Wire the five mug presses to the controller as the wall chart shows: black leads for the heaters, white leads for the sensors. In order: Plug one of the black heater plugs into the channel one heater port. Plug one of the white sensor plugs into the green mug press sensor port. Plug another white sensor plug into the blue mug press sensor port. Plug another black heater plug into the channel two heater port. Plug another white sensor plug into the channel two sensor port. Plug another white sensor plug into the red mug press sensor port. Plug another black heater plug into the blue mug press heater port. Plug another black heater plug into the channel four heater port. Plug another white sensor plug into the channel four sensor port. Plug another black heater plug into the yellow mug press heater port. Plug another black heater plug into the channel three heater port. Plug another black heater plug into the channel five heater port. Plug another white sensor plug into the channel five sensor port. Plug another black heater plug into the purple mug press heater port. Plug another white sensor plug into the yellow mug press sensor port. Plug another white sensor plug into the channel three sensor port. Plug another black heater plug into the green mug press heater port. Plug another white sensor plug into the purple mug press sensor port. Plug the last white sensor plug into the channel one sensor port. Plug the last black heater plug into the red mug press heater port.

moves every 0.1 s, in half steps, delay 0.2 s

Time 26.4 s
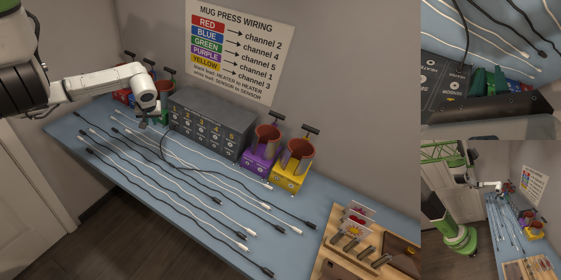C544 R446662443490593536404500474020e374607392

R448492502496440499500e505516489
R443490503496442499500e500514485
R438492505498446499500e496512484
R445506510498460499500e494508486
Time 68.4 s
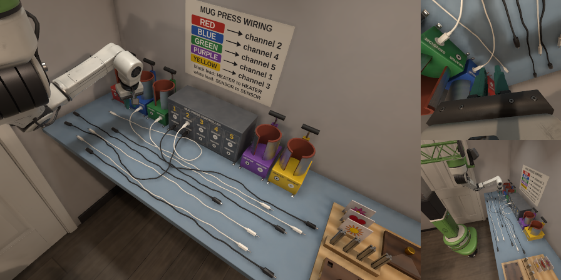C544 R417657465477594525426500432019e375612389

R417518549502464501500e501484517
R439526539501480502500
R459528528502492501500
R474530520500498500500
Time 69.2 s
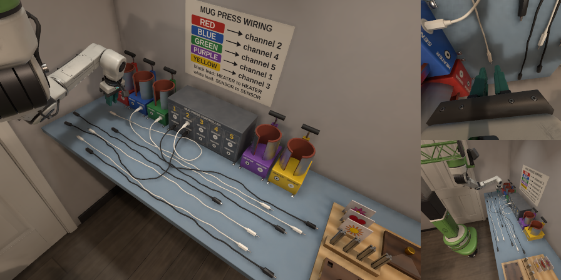C544 R396665478471594517448500414019e377609393

R500500500
R498506501
R497518503
R495534503
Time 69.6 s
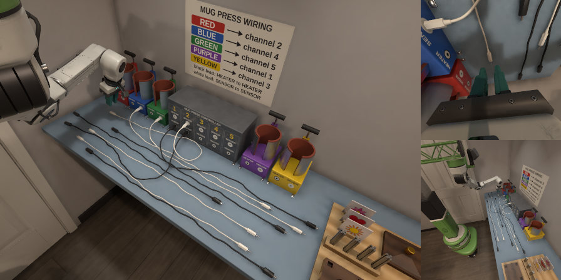C544 R396666478471594518448500414019e377609392

R492550506500498500500
R491556504
R495552503
R499540502
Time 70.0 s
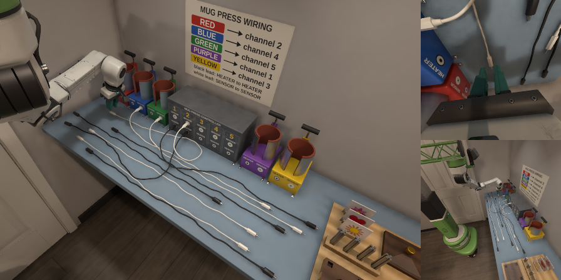C544 R394676479470594517449500414019e380611392

R500528500
R498516499e499500502
hold
R500500500
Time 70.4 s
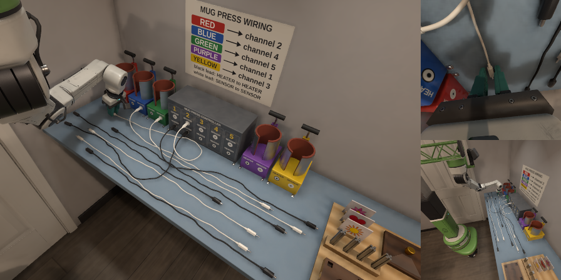C544 R394682479470594517449500414019e381612392

hold
R500500500500500500481
hold
hold
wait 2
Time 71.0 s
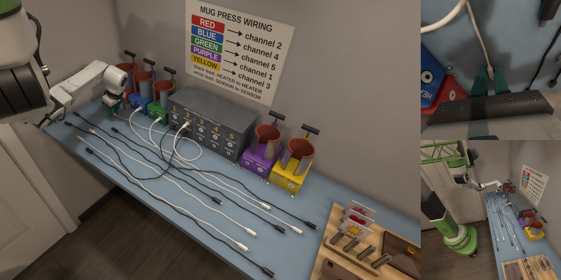C544 R394682480470594517449500414015e381612393

hold
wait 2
R500484500
R500468500500504500500
R499460504500522500500
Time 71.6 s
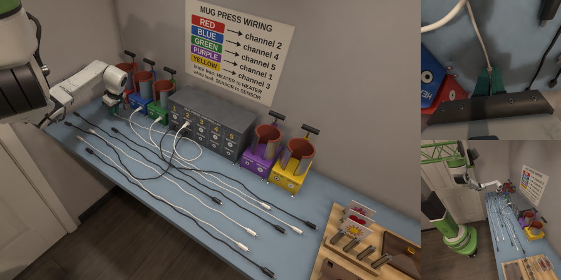C544 R394682479470594517449500414010e381612393

R498462506500544500500
R498468506500556500500
R500474506500560500500e464488481
R502480507500560500500e465486484
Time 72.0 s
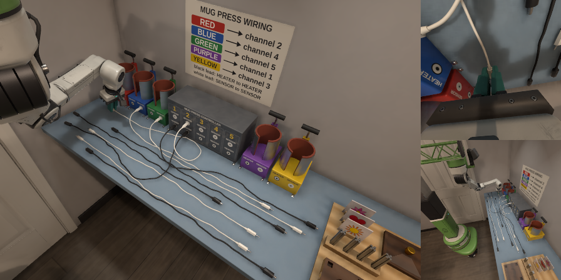C544 R394674480475594524432500427010e375611389

R502482507500560500500
R500482508500562500500
R497482510500562500500
R497486510499560498500
